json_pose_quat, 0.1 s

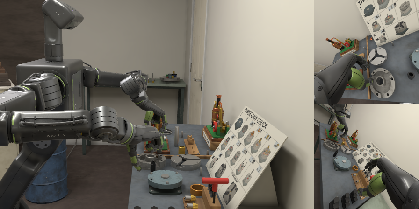R 363 -336 201, 28 30 -91, 61 68 41, 66, tips 15 6 124, 24 87 125, 7 87 125, -10 40 66, -21 39 59. L 394 102 145, -1 0 -100, -94 -34 1, 32, tips 15 -23 124, 23 -70 125, 6 -70 125, -10 -40 66, -21 -39 60. Base. Camera 354 -1243 546, 3 98 -21, 100 -3 3
{"right": {"position": [0.363, -0.336, 0.201], "rotation": [0.076, 0.350, 0.913, 0.196], "gripper": 0.066, "thumb": [0.015, 0.006, 0.124], "index": [0.024, 0.087, 0.125], "middle": [0.007, 0.087, 0.125], "ring": [-0.010, 0.040, 0.066], "little": [-0.021, 0.039, 0.059]}, "left": {"position": [0.394, 0.102, 0.145], "rotation": [0.003, 0.817, -0.576, -0.001], "gripper": 0.032, "thumb": [0.015, -0.023, 0.124], "index": [0.023, -0.070, 0.125], "middle": [0.006, -0.070, 0.125], "ring": [-0.010, -0.040, 0.066], "little": [-0.021, -0.039, 0.060]}, "base": [0.000, 0.000, 0.000]}

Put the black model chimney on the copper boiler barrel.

{"right": {"index": [0.024, 0.088, 0.125], "little": [-0.022, 0.039, 0.059]}, "left": {"position": [0.391, 0.049, 0.128], "rotation": [0.003, 0.840, -0.543, -0.001], "thumb": [0.015, -0.024, 0.124], "ring": [-0.010, -0.040, 0.065]}}
